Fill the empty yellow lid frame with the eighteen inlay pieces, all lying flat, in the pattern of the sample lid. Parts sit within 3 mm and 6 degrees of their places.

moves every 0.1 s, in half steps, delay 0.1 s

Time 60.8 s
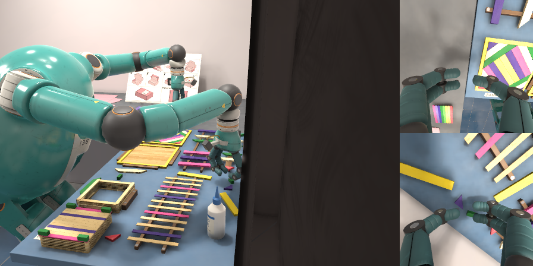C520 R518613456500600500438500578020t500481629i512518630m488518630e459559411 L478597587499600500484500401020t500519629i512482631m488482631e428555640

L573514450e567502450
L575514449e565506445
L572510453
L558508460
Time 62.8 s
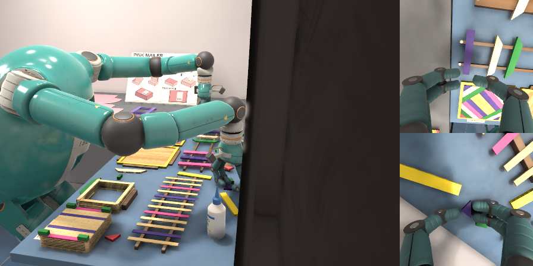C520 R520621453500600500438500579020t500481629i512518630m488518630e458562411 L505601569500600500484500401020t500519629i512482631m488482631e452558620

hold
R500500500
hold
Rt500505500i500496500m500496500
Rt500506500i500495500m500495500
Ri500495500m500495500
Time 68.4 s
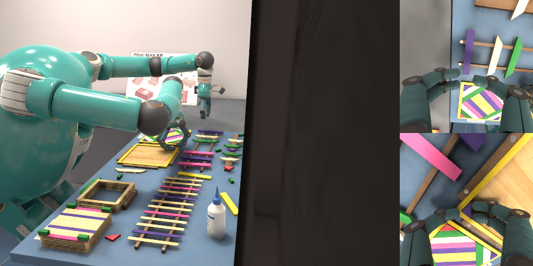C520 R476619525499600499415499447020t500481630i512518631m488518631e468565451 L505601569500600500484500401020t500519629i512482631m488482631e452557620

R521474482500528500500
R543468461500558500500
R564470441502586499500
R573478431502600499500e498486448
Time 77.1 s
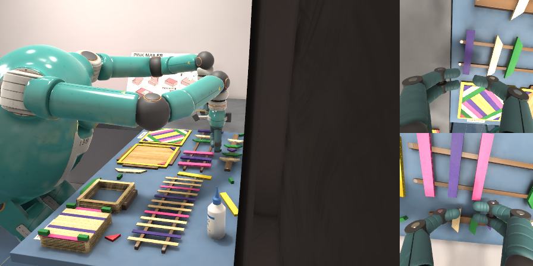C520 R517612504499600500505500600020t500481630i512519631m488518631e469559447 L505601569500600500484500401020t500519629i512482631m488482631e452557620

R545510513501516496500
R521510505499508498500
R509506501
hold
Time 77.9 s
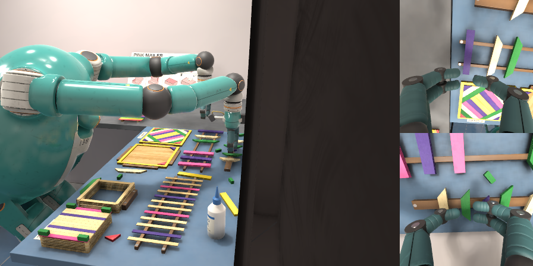C520 R527614507500600500518500598020t500481630i512519631m488518631e469557460 L505601569500600499484500401020t500519629i512482631m488482631e452557620

R502506499
R502514499
R500518500
R500518500
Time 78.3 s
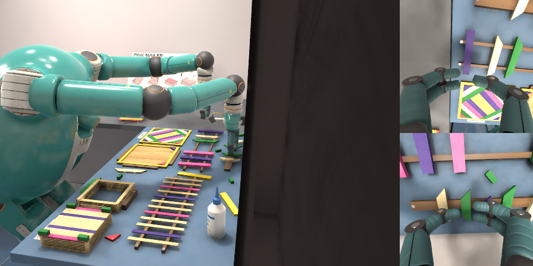C520 R527616507500600500519500598020t500481630i512519631m488518631e469558461 L505601569500600500484500401020t500519629i512482631m488482631e452557620

R500512500
R500508500
hold
hold
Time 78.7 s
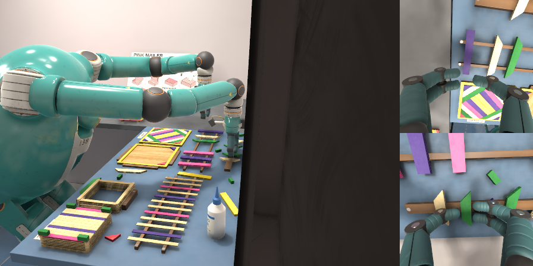C520 R527619507500600500518500598020t500481630i512519631m488518631e469559461 L505601569500600500484500401020t500519629i512482631m488482631e452557620

hold
Rt500505500i500495500m500495500
hold
Ri500495500m500495500
Rt500503500i500495500m500495500
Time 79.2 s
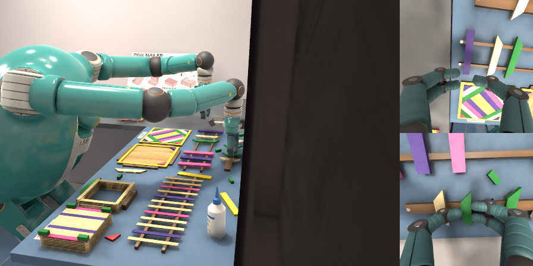C520 R527619507500600500518500598012t500485630i512515631m488514631e469559461 L505601569500600500484500401020t500519629i512482631m488482631e452557620

Rt500499499i500499499m500499499
Rt500501497i500498498m500498498
Rt500502497m500498498
Rt500504498i500498499
R496492499500498500500
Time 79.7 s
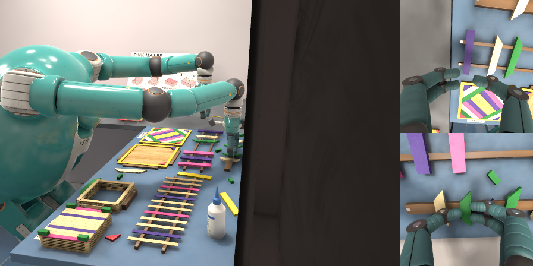C520 R527619507500600500518500598012t500484629i512513630m488513630e469559461 L505601569500600500484500401020t500519629i512482631m488482631e452557620

R484478497500494500500m500497499
R461472493500486500500t500503499e505492443
R433474486500476500500
R415480482500470500500
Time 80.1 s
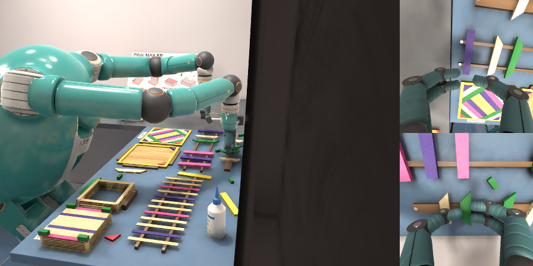C520 R523615507500600500513500599012t500485629i512513630m488513631e469558455 L505602569500600499484499401020t500519629i512482631m488482631e452557620

R400484481500464500500
R386490478498460501500
R381498477499458503500
R379504478499456503500
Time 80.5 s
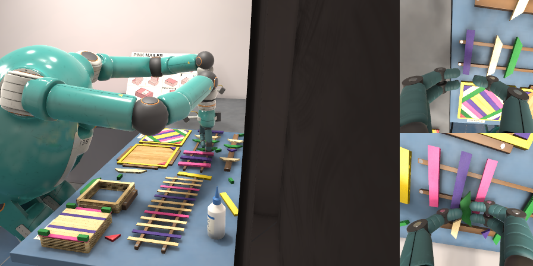C520 R503611502501600500488500599012t500485630i512513630m488513631e468561436 L505601569500600499484499401020t500519629i512482631m488482631e452558620

R381508477499456503500e482510445
R383512476501458502500e483508453
R400516481501464502500
R422518485499472503500
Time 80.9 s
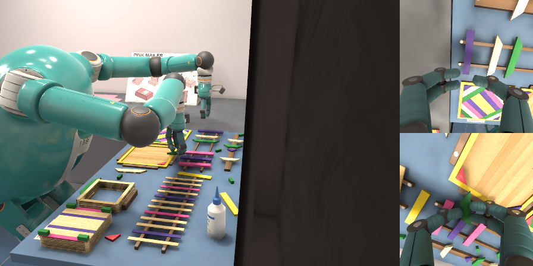C520 R478612497501600500457500590012t500485630i512513630m488513631e464563424 L505601569500600499484499401020t500519629i512482631m488482631e452557620

R457514492499484503500
R480512497499492503500
hold
R498502501
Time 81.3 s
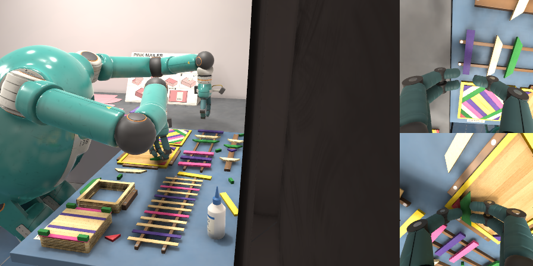C520 R466615495500600500445500584012t500485630i512513630m488513631e462566421 L505601569500600499484500401020t500519629i512482631m488482631e452558620

hold
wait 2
R500506500
R499510498501502502500
R499514498
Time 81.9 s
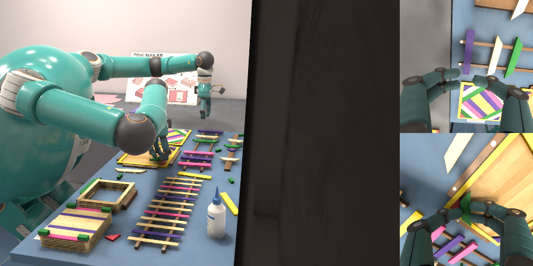C520 R466616495500600500445500583012t500485630i512513630m488513631e462566421 L505601569500600500484500401020t500519629i512482631m488482631e452558620

R501514497
R503508497
R504502494
hold
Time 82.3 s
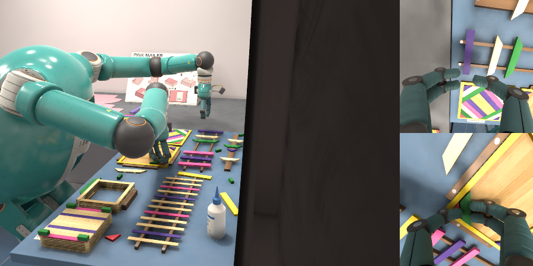C520 R466619495499600500445500584012t500485629i512513630m488513631e462567420 L505601569500600500484500401020t500519629i512482631m488482631e452558620

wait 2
Rt500502499i500499499m500498499
Rt500499500i500499500m500499500
Rt500498500i500502500m500502500
Rt500497500i500503500m500503500
Rt500496500i500504500m500504500
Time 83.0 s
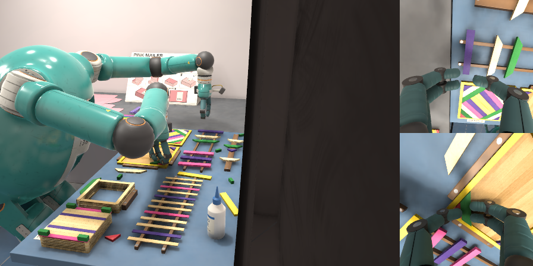C520 R466619494499600500445500584013t500484629i512514630m488514631e461567420 L505601569500600500484500401020t500519629i512482631m488482631e452558620

hold
hold
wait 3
R506492500500502500500
R515480501500506500500
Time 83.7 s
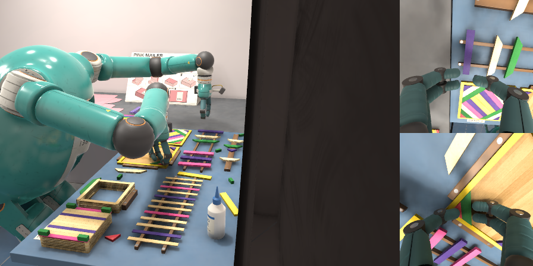C520 R466619494499600500446500584020t500480629i512518631m488518631e461567420 L505601569500600500484500401020t500519629i512482631m488482631e452558620

R541472502500516500500
R576472504500530500500
R602476506500538500500t500501500
R610482505499542498500
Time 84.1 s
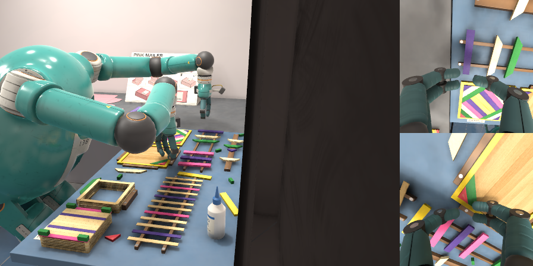C520 R476614495499600500456500590020t500480629i512518631m488518631e463564422 L505601569500600500484500401020t500519629i512482631m488482631e452558620

R612490504499544498500
R612496504501544497500
R613500506501544497500
R611504507501542497500
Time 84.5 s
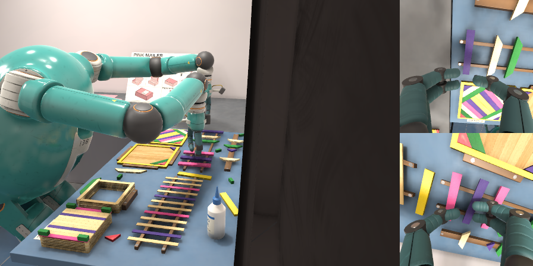C520 R502611496499600500491500600019t500481629i512518631m488518631e467561433 L505601569500600500484500401020t500519629i512482631m488482631e452558620

R600508506499538498500
R578512504499532498500
R554510502499522498500
R530510502501512497500
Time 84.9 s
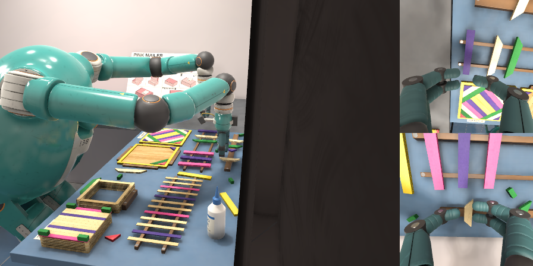C520 R520613497499600500515500599019t500481629i512518631m488518631e469560443 L505601569500600500484500401020t500519629i512482631m488482631e452558620

R513506502
hold
hold
hold
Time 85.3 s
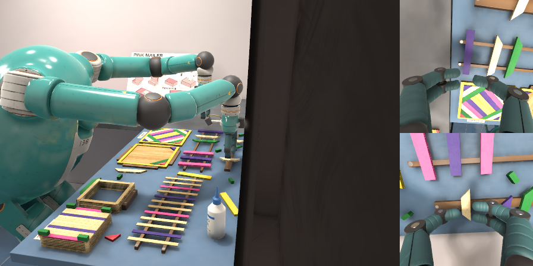C520 R524614497500600500520500598019t500481629i512518631m488518631e469559446 L505601569500600500484500401020t500519629i512482631m488482631e452558620

hold
hold
R500508500
R500514500
R501518502
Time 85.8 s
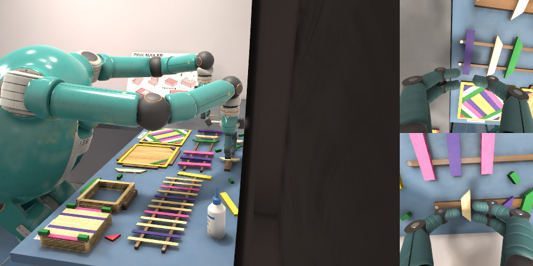C520 R524615497500600500520500598019t500481629i512518631m488518631e469560446 L505601569500600500484500401020t500519629i512482631m488482631e452558620

R503516501e499500503
R500512500
R500506500
R500506500
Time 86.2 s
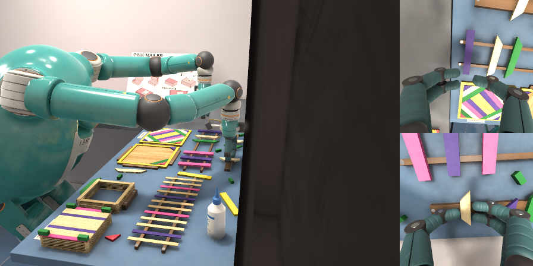C520 R524618497500600500520500598019t500481629i512518631m488518631e469560446 L505601569500600499485500401020t500519629i512482631m488482631e452557620

hold
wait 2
Rt500505500i500495500m500495500
hold
Ri500495500m500495500
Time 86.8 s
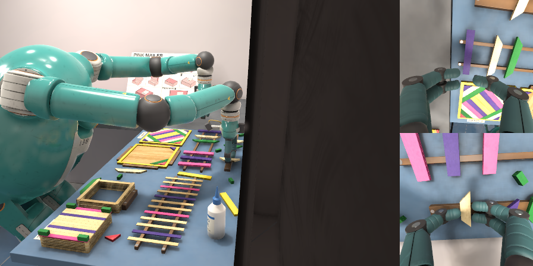C520 R524619497500600500520500598015t500484629i512516631m488515631e469561446 L505601569500600500484500401020t500519629i512482631m488482631e452557620

Rt500501500i500495500m500494499
Rt500500499i500499499m500498499
Rt500502498i500498498m500498498
R494494502500494500500
R483478506500482500500t500504498i500498499m500497499
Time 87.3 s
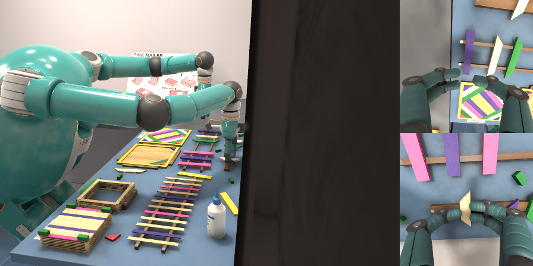C520 R524619497500600500520500598012t500484629i512513630m488513631e469561446 L505601569500600499484500401020t500519629i512482631m488482631e452557620

R464468517500456500500
R439470531498422501500
R424480538497400499500
R416486539497392499500e498496484
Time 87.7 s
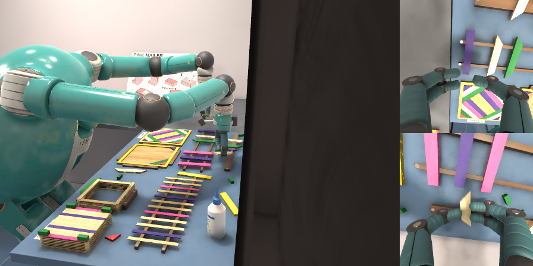C520 R517613501500600500488500599012t500484629i512513630m488513631e469559443 L505601569500600499484500401020t500519629i512482631m488482631e452557620

R416492539498392501500e500492489
R417496541499394503500
R417502541500394500500
R418504543500394500500
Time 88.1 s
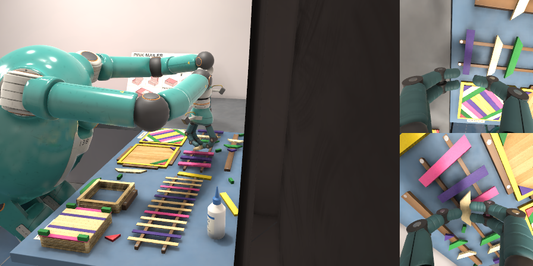C520 R499611509500600500420501560012t500484629i512513630m488513631e469559441 L505602569500600500484500401020t500519629i512482631m488482631e452558620

R419508540498394501500
R419510540498394501500
R426512535500404500500
R441514530501422502500
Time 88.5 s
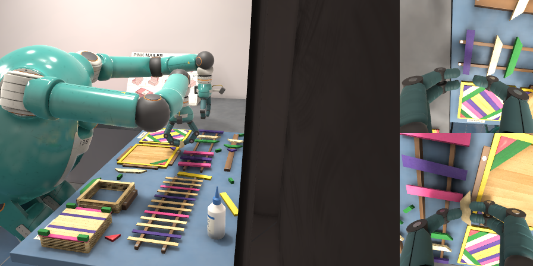C520 R481613518501600500401501486012t500484629i512513630m488513631e469560444 L505601569500600500484500401020t500519629i512482631m488482631e452558620

R461516521499448503500
R478514510500472500500
R491508503500488500500
hold
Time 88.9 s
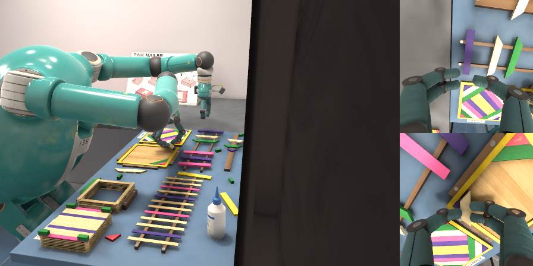C520 R472615523500600500416500446012t500484629i512513630m488513631e469562448 L505601569500600500484500401020t500519629i512482631m488482631e452558620

hold
hold
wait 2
R503504497e501494496
R504510494
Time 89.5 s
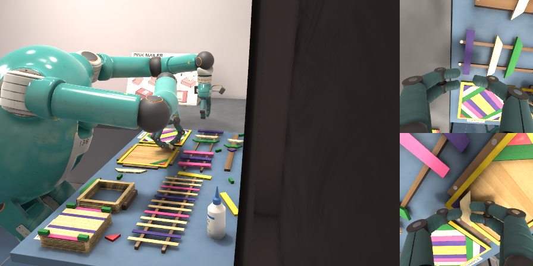C520 R471616523500600500416500445012t500484629i512513630m488513631e469562448 L505601569500600500484500401020t500519629i512482631m488482631e452558620

R504512494
R501514497
R504508501
R506504504
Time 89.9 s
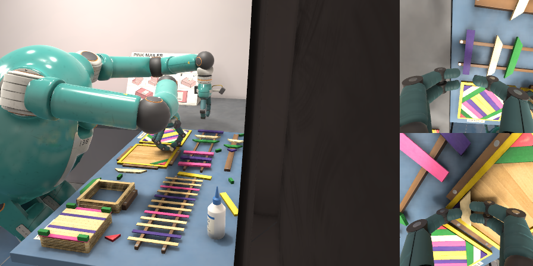C520 R472619522500600500416500445012t500484629i512513630m488513631e469562447 L505601569500600500484500401020t500519629i512482631m488482631e452558620

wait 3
Rt500502499i500499500m500498499
Rt500501500i500499500m500499500
Rt500498500i500502500m500502500
Rt500497500i500503500m500503500
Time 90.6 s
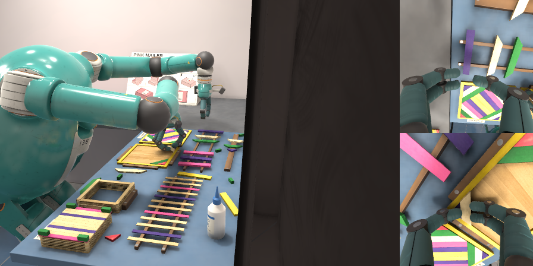C520 R473619522500600500416500445012t500484630i512513631m488513631e469562447 L505601569500600500484500401020t500519629i512482631m488482631e452558620

Rt500498500m500504500
hold
Rm500501499
hold
R501490497501504502500 L501494496
R501472491501510502500 L501482485
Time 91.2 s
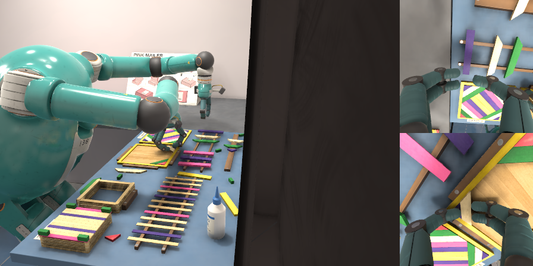C520 R473618522499600500416500446017t500482629i512516631m488516631e469562447 L505601569500600500484500401020t500519629i512482631m488482631e452557620

R504460469500534500500 L500486460e520478478
R507458438500570500500 L499506426e532488459
R508466416500594500500 L500526404
R508476410500600500500 L501542402
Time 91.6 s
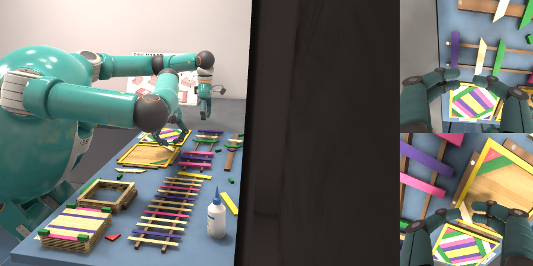C520 R474610511500600500401500488017t500482629i512516631m488516630e468559436 L505602555500600500484500401020t500519629i512482631m488482631e458556612

R506482411501602502500 L500548417
R502486412501602502500 L499544439
R500488411501604502500 L498534460
R498490413500602500500e463486422 L500520481
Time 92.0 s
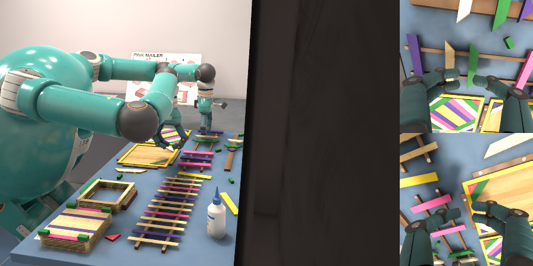C520 R475607494500600501414500551017t500482629i512516631m488516630e464559422 L505610542500600500484500401020t500519629i512482631m488482631e462561603

R498492411500604500500 L500512494
R495492415501602502500
R492494414501602502500
R492494414501602502500
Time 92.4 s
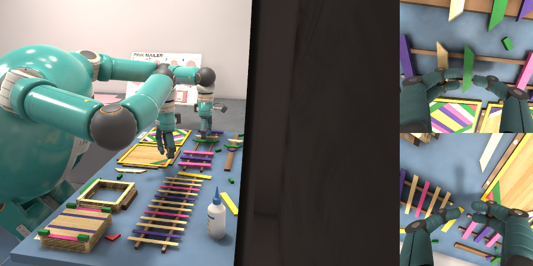C520 R474605475501600501474499597017t500482629i512516631m488516630e455556405 L505612540500600499485499401020t500519629i512482631m488482631e462562601

R490496414501602502500
R488496415501602502500
R485496416501604502500e431466440
R483498417500602500500e427460446 L500500500502500499500
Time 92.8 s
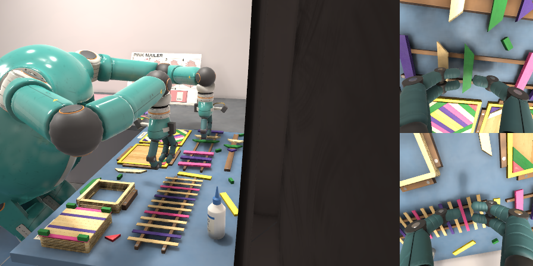C520 R472604456500600501548499588017t500482629i512516631m488516630e442552390 L505612540500600499485499401020t500519629i512482631m488482631e462562601

R480498416501602502500
R480498416501604502500
R478502416501604502500
R476500417500602500500
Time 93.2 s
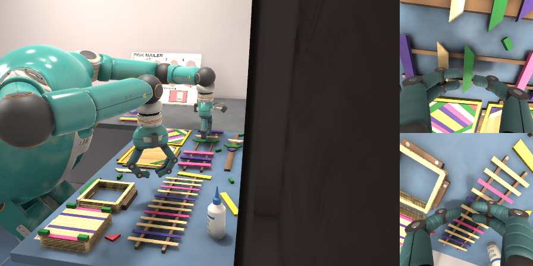C520 R468603438500600500595500530017t500482629i512516631m488516630e425543379 L505612540500600500485500401020t500519629i512482631m488482631e463562601

R474502416500602500500
R472504417500602500500
R470506417501602502500
R469508420503602501500
